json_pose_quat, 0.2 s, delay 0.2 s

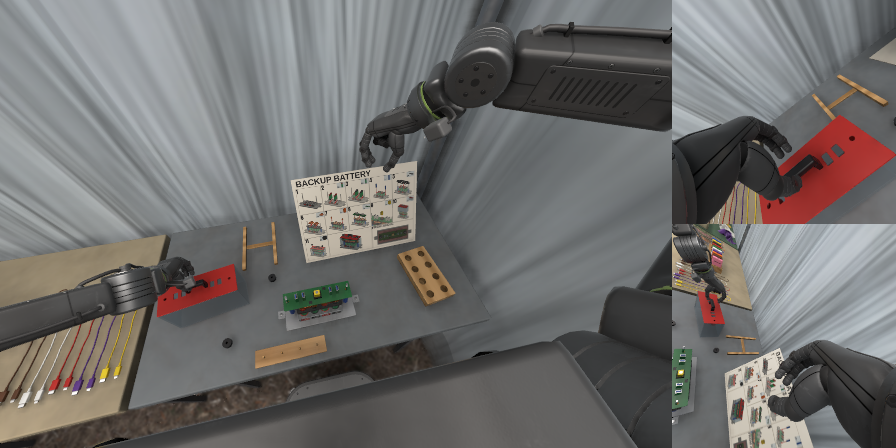R 464 -163 470, 0 1 -100, 71 71 1, 21, tips 13 23 104, 20 56 105, 5 57 105, -8 34 55, -18 33 50. L 449 319 176, 0 0 -100, -99 -17 0, 31, tips 12 -18 104, 20 -61 105, 5 -61 105, -8 -34 56, -18 -33 50. Base. Camera 126 -14 752, 60 -12 -80, -19 -98 0
{"right": {"position": [0.464, -0.163, 0.470], "rotation": [0.001, -0.382, -0.924, -0.003], "gripper": 0.021, "thumb": [0.013, 0.023, 0.104], "index": [0.020, 0.056, 0.105], "middle": [0.005, 0.057, 0.105], "ring": [-0.008, 0.034, 0.055], "little": [-0.018, 0.033, 0.050]}, "left": {"position": [0.449, 0.319, 0.176], "rotation": [0.000, -0.766, 0.643, -0.002], "gripper": 0.031, "thumb": [0.012, -0.018, 0.104], "index": [0.020, -0.061, 0.105], "middle": [0.005, -0.061, 0.105], "ring": [-0.008, -0.034, 0.056], "little": [-0.018, -0.033, 0.050]}, "base": [0.000, 0.000, 0.000]}

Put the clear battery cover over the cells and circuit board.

{"right": {"position": [0.465, -0.163, 0.470], "middle": [0.005, 0.056, 0.105], "little": [-0.018, 0.033, 0.049]}, "left": {"position": [0.449, 0.318, 0.153], "rotation": [0.000, -0.768, 0.640, -0.001], "thumb": [0.012, -0.019, 0.105], "ring": [-0.009, -0.034, 0.056]}}
